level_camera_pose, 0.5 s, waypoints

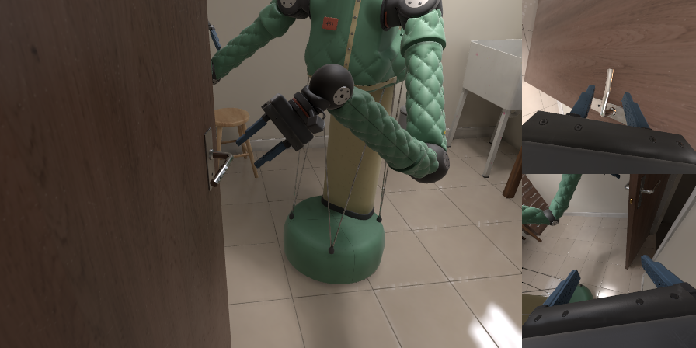R -202 275 1290, 37 60 -70, -87 -4 -49, 110. L -22 353 680, -78 59 -21, -62 -77 14, 50. Camera 1422, 0 51 86, 100 0 0
R450569573537560430413496451110 L494588420422559479438423514050

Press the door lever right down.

R449569573537560430413496451110 L488593419
